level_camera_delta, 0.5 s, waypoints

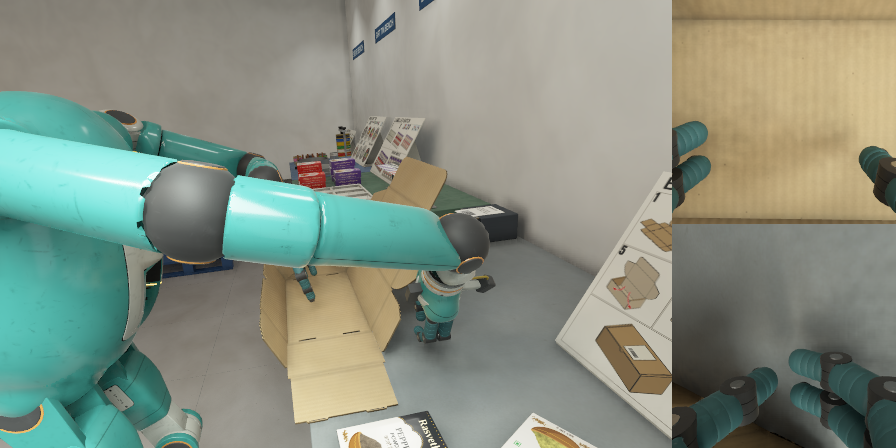R 118 359 569, -7 81 58, 12 58 -80, 7, tips 0 -13 145, 12 11 147, -12 11 147. L -91 356 754, 27 96 5, 10 2 -99, 92, tips 0 55 146, 12 -54 147, -12 -54 147. Base. Camera 1197, -3 29 96, 100 9 0

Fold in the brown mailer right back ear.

R500500500501500501499t500499499i500500500m500500500 L454510467496508515501t500500500i500500500m500500500 B500499500
